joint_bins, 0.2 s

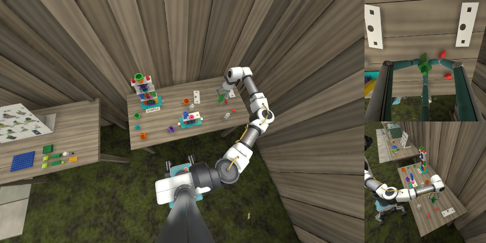R joints 85 60 -80 57 -95 88 -60, 624 -516 121, 0 0 -100, -55 -83 0, 26, tips 0 -21 198, 14 8 198, -17 11 199. Torso joints 283. Base. Camera 113 -24 1081, 35 -8 -93, -23 -97 -1

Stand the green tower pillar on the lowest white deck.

128 129 128 130 128 128 133 15 128 128 128 128 128 128 128 128 128 128 128 128 128
